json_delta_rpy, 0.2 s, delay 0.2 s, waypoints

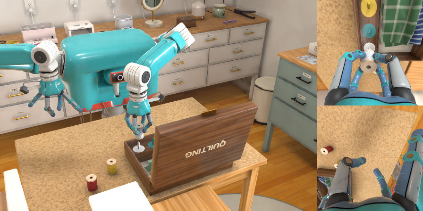R 364 -297 198, 2 0 -100, -82 57 -1, 29, tips 0 -21 123, 96 0 108, 0 21 123, -96 0 109. L 499 -33 135, 0 1 -100, 67 74 0, 27, tips 0 17 123, 21 0 123, 0 -24 123, -20 0 123. Base. Camera 1425 -346 794, -80 33 -50, 39 92 0

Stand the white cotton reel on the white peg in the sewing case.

{"right": {"position": {"x": -0.1, "y": 0.3, "z": 1.2}, "thumb": {"thumb_x": 0.0, "thumb_y": -0.1, "thumb_z": 0.1}, "index": {"index_x": -0.1, "index_y": 0.0, "index_z": 0.1}, "middle": {"middle_x": 0.0, "middle_y": -0.1, "middle_z": 0.0}, "ring": {"ring_x": -0.3, "ring_y": 0.0, "ring_z": -0.2}}, "left": {"position": {"x": -0.8, "y": -2.8, "z": -15.7}, "rotation": {"roll": -0.2, "pitch": -0.1, "yaw": -0.1}, "grip": 0.11, "thumb": {"thumb_x": 0.0, "thumb_y": -8.8, "thumb_z": -3.8}, "index": {"index_x": -10.9, "index_y": -2.0, "index_z": -4.8}, "middle": {"middle_x": 0.0, "middle_y": 15.3, "middle_z": -6.2}, "ring": {"ring_x": 12.0, "ring_y": -2.0, "ring_z": -5.0}}, "base": {"forward": 0.0, "left": 0.1, "turn_left": -0.1}}
